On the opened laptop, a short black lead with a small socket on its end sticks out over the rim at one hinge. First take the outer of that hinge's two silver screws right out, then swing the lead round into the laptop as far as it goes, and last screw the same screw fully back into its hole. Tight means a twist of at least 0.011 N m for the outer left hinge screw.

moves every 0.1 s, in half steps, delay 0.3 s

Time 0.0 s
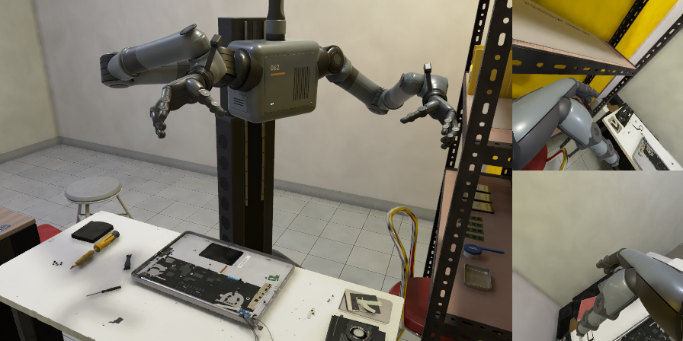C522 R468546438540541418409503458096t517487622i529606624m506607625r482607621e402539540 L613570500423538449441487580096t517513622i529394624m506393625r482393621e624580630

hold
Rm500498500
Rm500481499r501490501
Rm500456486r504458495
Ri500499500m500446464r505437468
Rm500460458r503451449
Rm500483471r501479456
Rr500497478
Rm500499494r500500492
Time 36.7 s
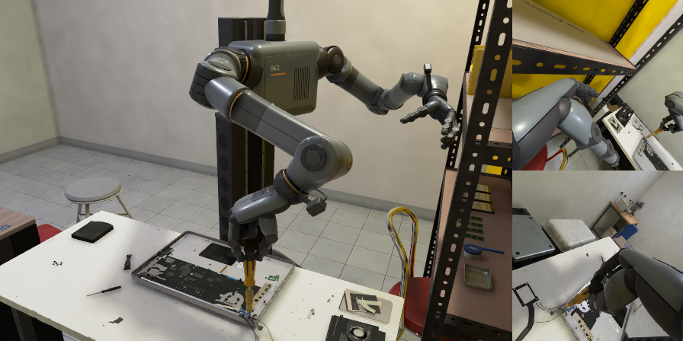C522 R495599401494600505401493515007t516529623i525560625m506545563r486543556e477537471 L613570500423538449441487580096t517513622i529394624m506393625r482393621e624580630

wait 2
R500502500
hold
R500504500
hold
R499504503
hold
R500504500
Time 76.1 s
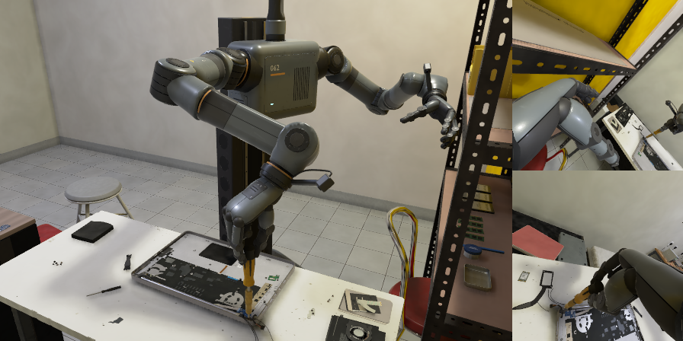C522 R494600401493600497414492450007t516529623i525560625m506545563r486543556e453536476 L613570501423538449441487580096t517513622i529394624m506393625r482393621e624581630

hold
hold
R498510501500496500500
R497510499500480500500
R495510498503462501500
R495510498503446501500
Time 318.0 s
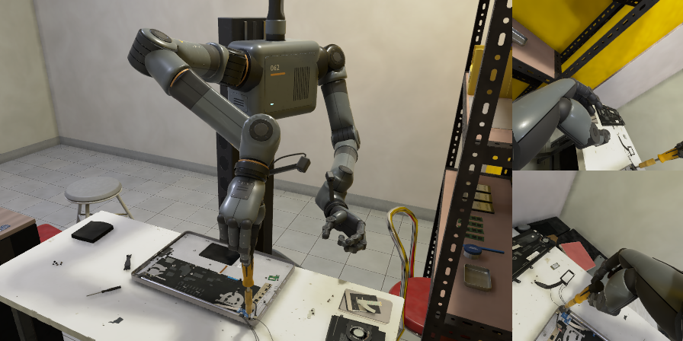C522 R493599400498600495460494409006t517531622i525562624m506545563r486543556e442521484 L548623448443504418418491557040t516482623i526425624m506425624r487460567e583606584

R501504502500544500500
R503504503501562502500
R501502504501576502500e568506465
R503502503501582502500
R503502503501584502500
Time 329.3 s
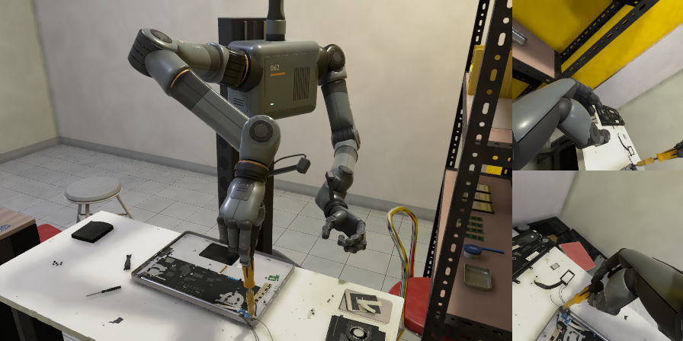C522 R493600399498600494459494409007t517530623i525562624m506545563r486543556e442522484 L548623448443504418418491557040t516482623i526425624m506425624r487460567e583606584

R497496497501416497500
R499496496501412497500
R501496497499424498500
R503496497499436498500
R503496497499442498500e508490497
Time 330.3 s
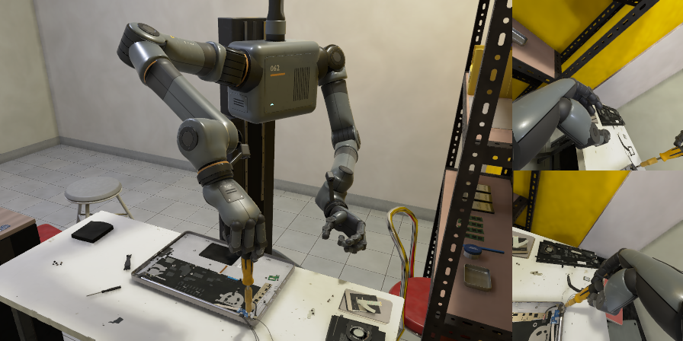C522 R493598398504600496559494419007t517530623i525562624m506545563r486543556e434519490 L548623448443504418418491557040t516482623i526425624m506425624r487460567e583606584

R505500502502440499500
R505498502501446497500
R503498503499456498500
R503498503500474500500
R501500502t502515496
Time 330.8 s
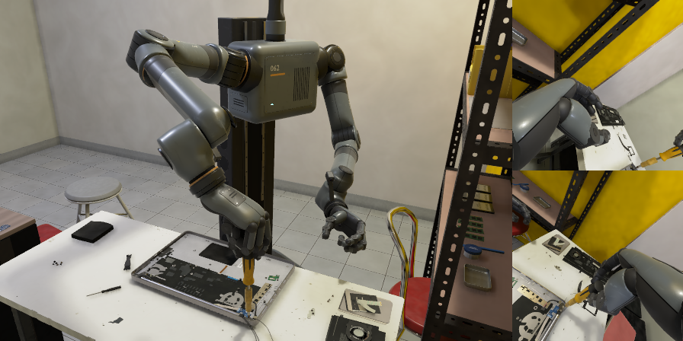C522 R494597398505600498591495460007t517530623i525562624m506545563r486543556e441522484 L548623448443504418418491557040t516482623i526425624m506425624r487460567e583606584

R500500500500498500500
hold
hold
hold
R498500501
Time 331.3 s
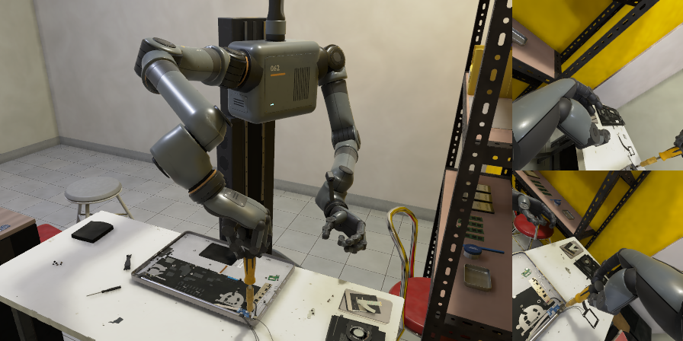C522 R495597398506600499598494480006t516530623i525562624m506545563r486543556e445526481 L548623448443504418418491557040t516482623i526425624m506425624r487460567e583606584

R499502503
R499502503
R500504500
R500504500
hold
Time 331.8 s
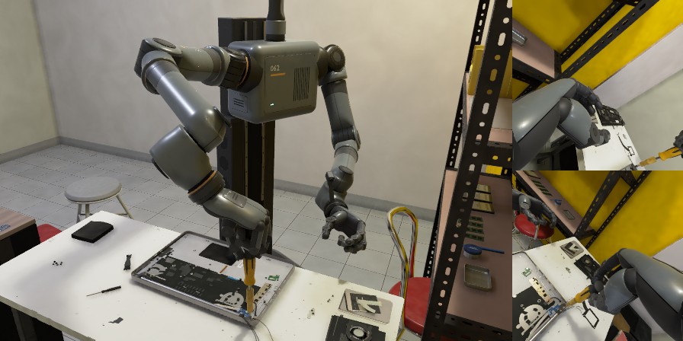C522 R495598398506600499598494481006t516531623i525562624m506545563r486543556e445526481 L548623448443504418418491557040t516482623i526425624m506425624r487460567e583606584

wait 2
R498498501t505515495
hold
R499500503
R499500503
hold
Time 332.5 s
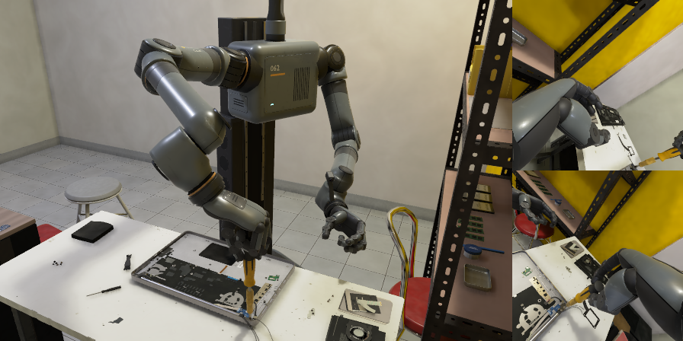C522 R495599398506600499598494481006t516531623i525562624m506545563r486543556e445526481 L548623448443504418418491557040t516482623i526425624m506425624r487460567e583606584

hold
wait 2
R499498498
hold
R502500499
hold
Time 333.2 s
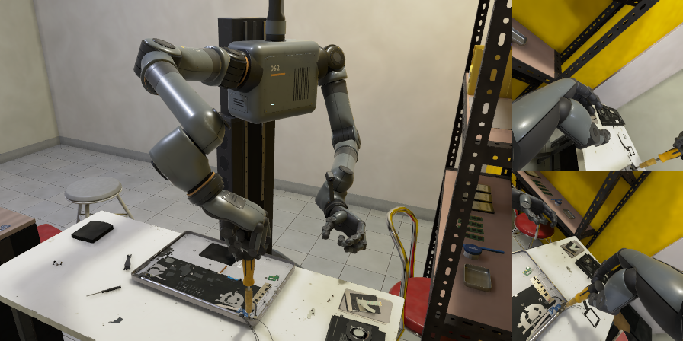C522 R495599399506600499598494480006t517530623i525562624m506545563r486543556e445526481 L548623448443504418418491557040t516482623i526425624m506425624r487460567e583606584

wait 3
R500500500
R500502500
R500504500
R500504500
R501504502
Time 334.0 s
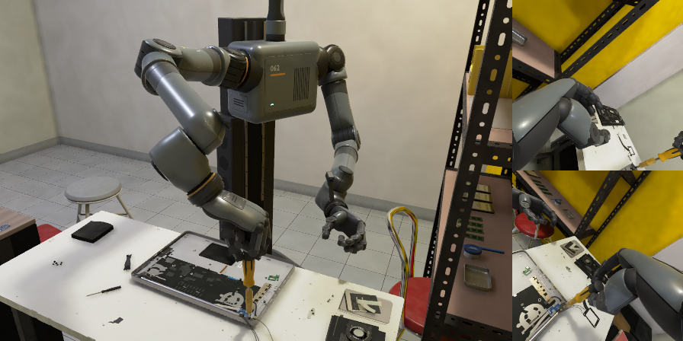C522 R495599398506600499598494480006t517530623i525562624m506545563r486543556e445526481 L548623448443504418418491557040t516482623i526425624m506425624r487460567e583606584

hold
R498504501
hold
hold
R498504501501510502500
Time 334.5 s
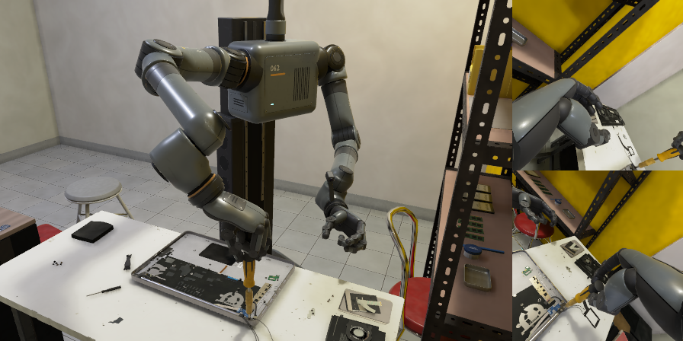C522 R495599398506600499598494481006t517531623i525562624m506545563r486543556e445527480 L548623448443504418418491557040t516482623i526425624m506425624r487460567e583606584

R498506501501522502500
R498506501500532500500
R496506501500538500500
R496506499500538500500
R496506499500536500500
R496506501500534500500
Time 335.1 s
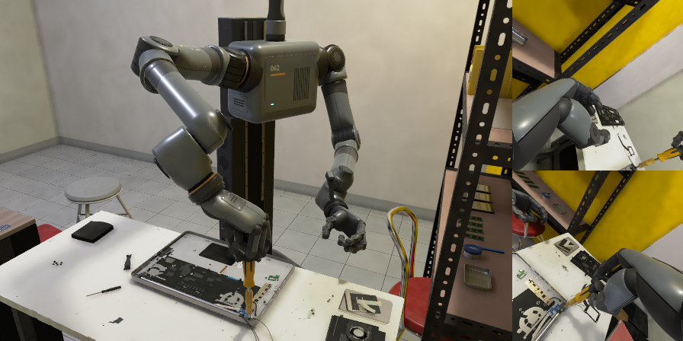C522 R494599398506600498594494466006t517531623i525562624m506545563r486543556e442525483 L548623448443504418418491557040t516482623i526425624m506425624r487460567e583606584

R499506503499534503500
R499506503499536503500
R499506503500536500500
R497506503500538500500
R499506504500542500500
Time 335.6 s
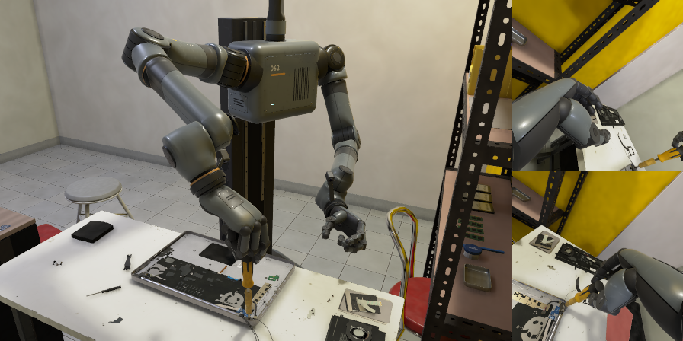C522 R493599398504600497577495437006t517531623i525562624m506545563r486543556e436521488 L548623448443504418418491557040t516482623i526425624m506425624r487460567e583606584

R499506504500546500500t503515495
R501506504500550500500
R501506504500556500500
R499506504500564500500
R499506504498576501500e521500482
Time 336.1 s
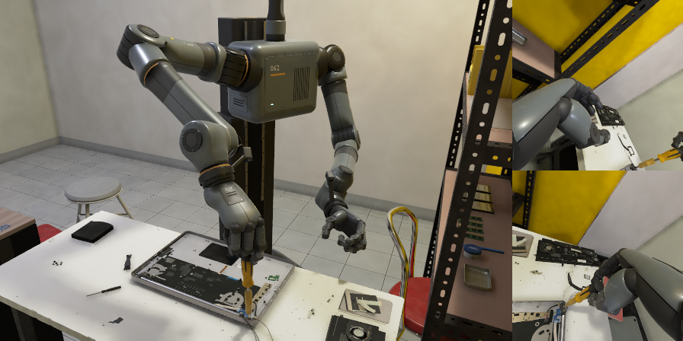C522 R493599399503600495548495413006t517531623i525562624m506545563r486543556e433520491 L548623448443504418418491557040t516482623i526425624m506425624r487460567e583606584

R502504506499584503500
R502504506499576503500
R501504504501560502500
R499504503501534502500
R500504500500512500500
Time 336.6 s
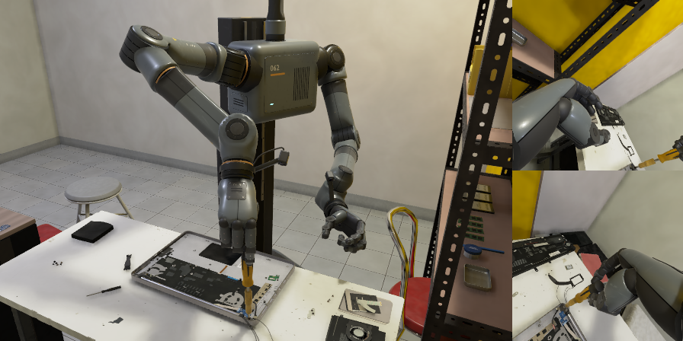C522 R493599400500600494486494401006t517531622i525562624m506545563r486543556e437520488 L548623448443504418418491557040t516482623i526425624m506425624r487460567e583606584

R498504501
hold
R500504500501504502500
R500506500501518502500
R501506502500534500500
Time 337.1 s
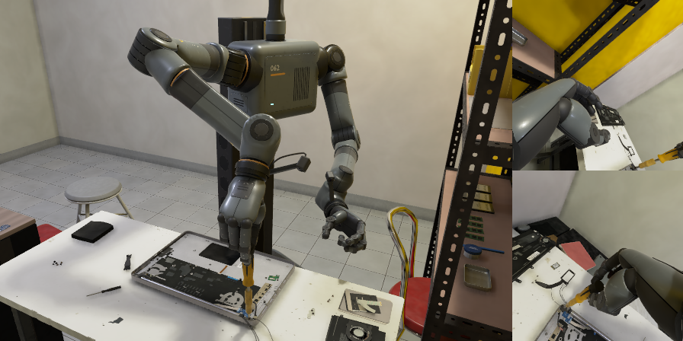C522 R493600400498600494459494409006t517531622i525562624m506545563r486543556e441521484 L548623448443504418418491557040t516482623i526425624m506425624r487460567e583606584

R503506503500550500500
R503506503501560502500e555506470
R503508503501564502500
R503508503501566502500
R503506501501568502500
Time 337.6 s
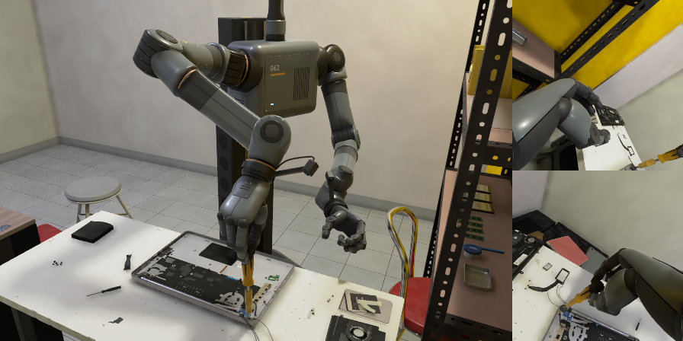C522 R493600401497600495439494421006t516531622i525562624m506545563r486543556e446522481 L548623448443504418418491557040t516482623i526425624m506425624r487460567e583606584

R504506501501568502500e570516477
R504506501501566502500
R507506502501564502500
R504506501501556502500
R502506499501544502500
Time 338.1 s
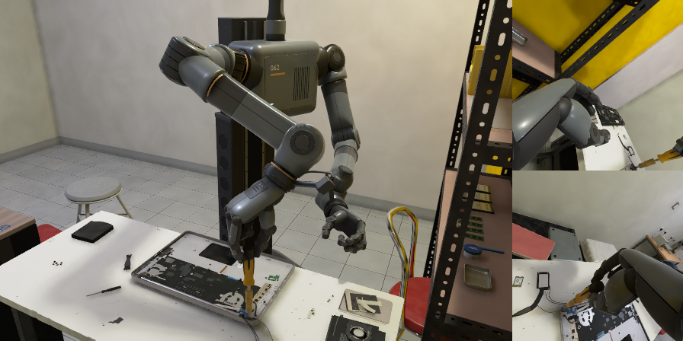C522 R495600402495600497404495472006t516531622i525562624m506545563r486543556e463525474 L548623448443504418418491557040t516482623i526425624m506425624r487460567e583606584

R502506499502524499500
R501506502502508499500
hold
hold
hold
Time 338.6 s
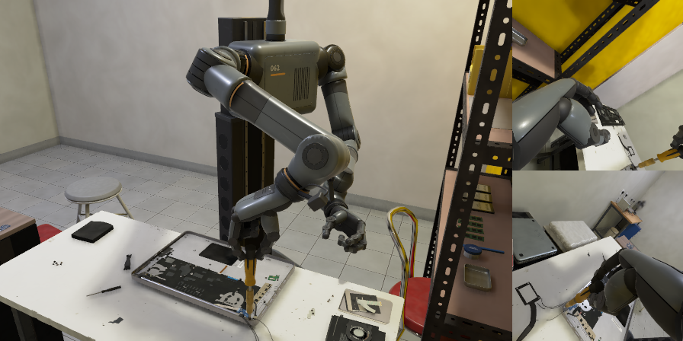C522 R496600402494600500401494514006t516531622i525562624m506545563r486543556e476531471 L548623448443504418418491557040t516482623i526425624m506425624r487460567e583606584

R499498498
R499492498500496500500
R497490499500474500500
R496490499500446500500e448466510
R494492500500422500500
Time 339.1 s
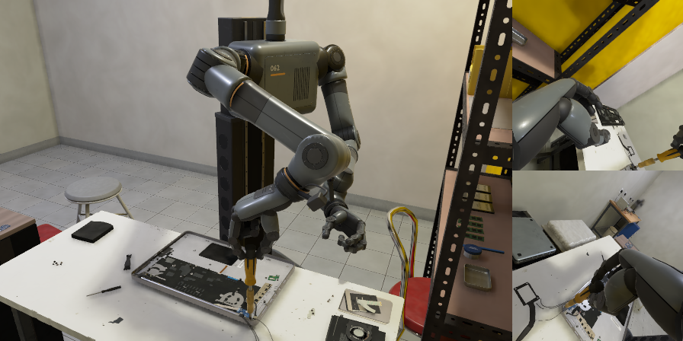C522 R496599402494600501401494515006t516531622i525562624m506545563r486543556e476531471 L548623448443504418418491557040t516482623i526425624m506425624r487460567e583606584

R492496501501406497500
R493498498501398497500
R495498498499394498500
R495500498499394498500
R497498497501396497500
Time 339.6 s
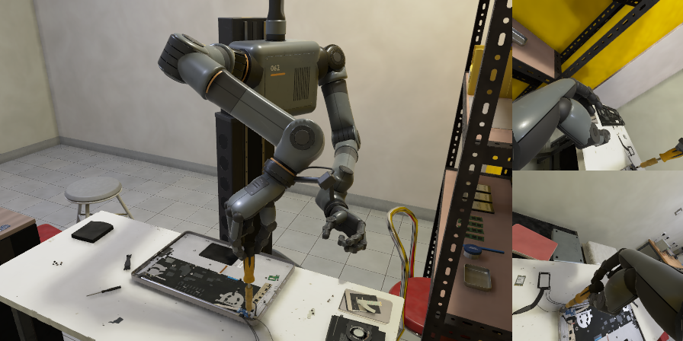C522 R494598401495600497412494452006t516531622i525562624m506545563r486543556e460523475 L548623448443504418418491557040t516482623i526425624m506425624r487460567e583606584

R496498495501396497500
R497498492501398497500
R497498492499412498500
R497498492499426496500e486488515
R498498494499434498500
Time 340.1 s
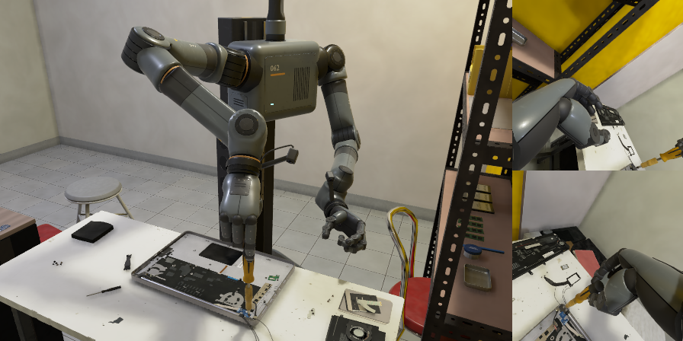C522 R493598400499600495493495400006t516531622i525562624m506545563r486543556e437521487 L548623448443504418418491557040t516482623i526425624m506425624r487460567e583606584

R497496492499442498500
R496500495500448500500
R499498496500450500500
R501498497501448502500
R504500499501444502500t505515496
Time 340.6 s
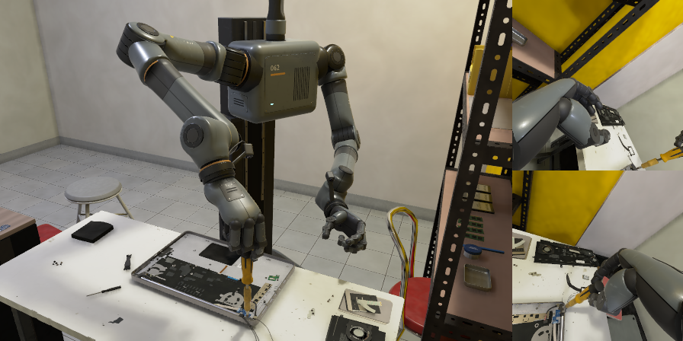C522 R493598398503600496555494417006t516531622i525562624m506545563r486543556e433518491 L548623448443504418418491557040t516482623i526425624m506425624r487460567e583606584

R504500501502440499500
R504500501501438497500
R507498502501444497500
R505498502500456500500
R503498501500474500500
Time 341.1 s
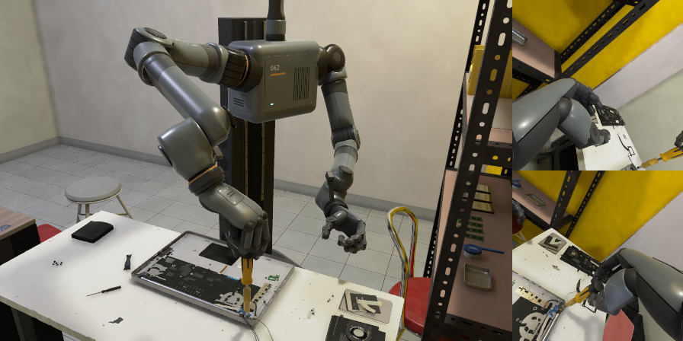C522 R494597398505600498589495455007t517530623i525562624m506545563r486543556e439521486 L548623448443504418418491557040t516482623i526425624m506425624r487460567e583606584

R501500502
hold
hold
hold
hold
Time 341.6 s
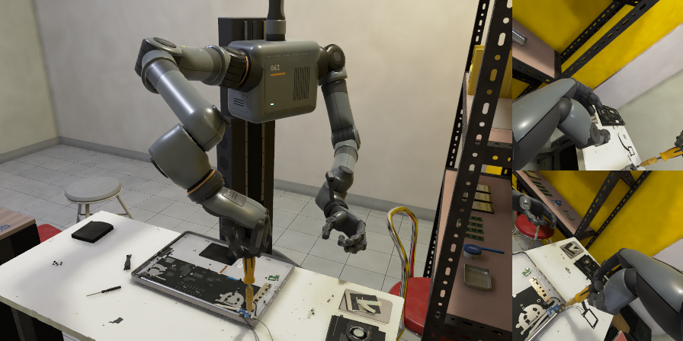C522 R495597398506600499598494481007t518530623i525562624m506545563r486543556e445526481 L548623448443504418418491557040t516482623i526425624m506425624r487460567e583606584

R500500500
R498500501
R498502501
R498504501
R500506500
R500506500
hold
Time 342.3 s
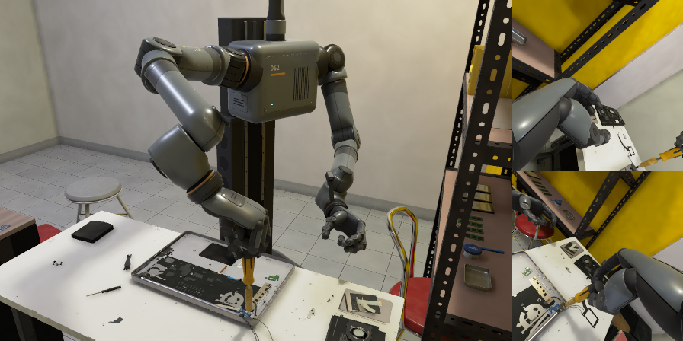C522 R494597398506600499598494481007t518530623i525562624m506545563r486543556e445526481 L548623448443504418418491557040t516482623i526425624m506425624r487460567e583606584

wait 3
R500500500
R500502500
R500504500
R500504500
R500506500t503516495
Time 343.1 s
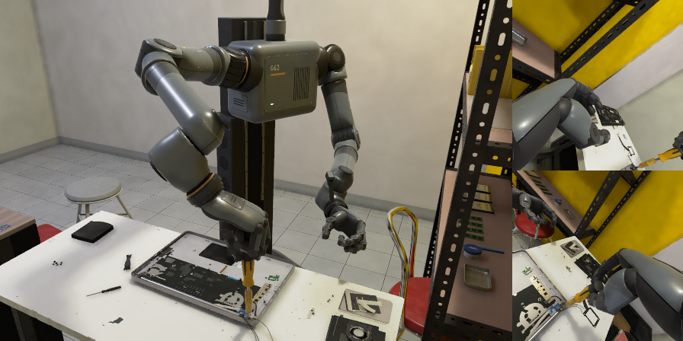C522 R494599398506600499598494481007t518530623i525562624m506545563r486543556e445526480 L548623448443504418418491557040t516482623i526425624m506425624r487460567e583606584

hold
hold
hold
R500506500501502502500
R500506500501508502500
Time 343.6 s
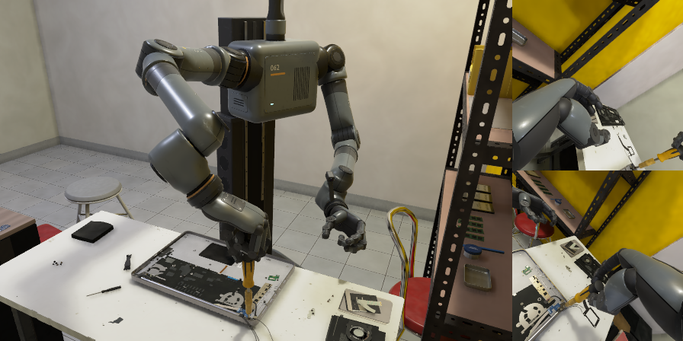C522 R494599398506600499598494481006t517531623i525562624m506545563r486543556e446527480 L548623448443504418418491557040t516482623i526425624m506425624r487460567e583606584

R498506501500516500500
R498508501500524500500
R498508501500530500500
R497508503500532500500
R497510503500532500500
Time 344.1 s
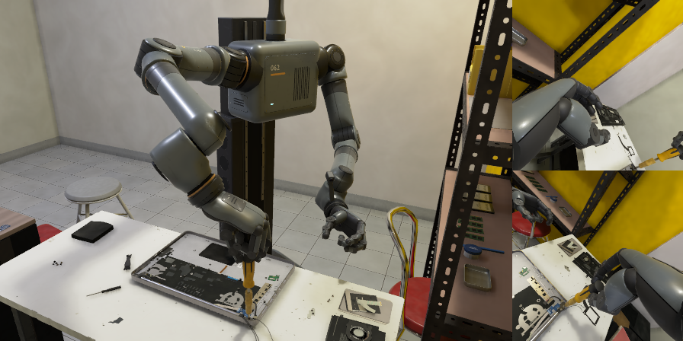C522 R494599398506600499597494475006t517531623i525562624m506545563r486543556e444526481 L548623448443504418418491557040t516482623i526425624m506425624r487460567e583606584

R498510501501530502500
R498508501501528502500
R496510501500526500500
R497508503500526500500
R497508503501528502500
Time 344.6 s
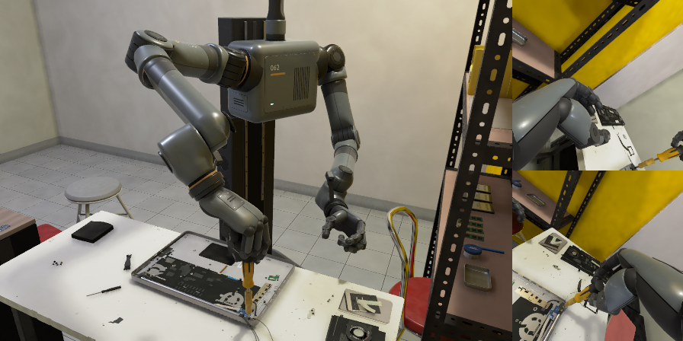C522 R494599398505600497585494448006t517531623i525562624m506545563r486543556e439522485 L548623448443504418418491557040t516482623i526425624m506425624r487460567e583606584

R499508503500530500500
R499508503500532500500
R499508504500532500500
R499508504500530500500
R499508504500524500500
